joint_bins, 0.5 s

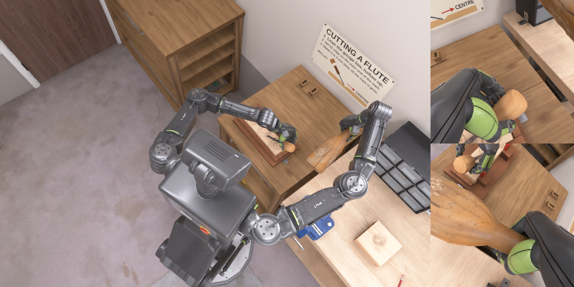R joints 96 32 -85 44 100 -94 -59, 594 -301 1088, -15 -37 -92, 24 89 -40, 0, tips 14 46 121, 22 48 125, 4 42 123, -12 47 122, -27 47 108. L joints 76 17 -84 94 61 -58 66, 476 -102 982, -25 -32 -91, -91 39 12, 32, tips 15 -20 124, 20 -68 125, 3 -67 126, -13 -63 122, -27 -63 109. Torso joints 479. Base. Camera -173 -203 2278, 33 26 -91, 59 -81 -2

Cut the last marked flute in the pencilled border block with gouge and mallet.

129 130 128 131 127 127 127 0 128 128 128 128 128 128 128 128 128 128 128 128 128 128 128 128 128 128 128 128 128 128 46 128 128 128 128 128 128 128 128 128 128 128 128 128 128 128 128 128 128 128
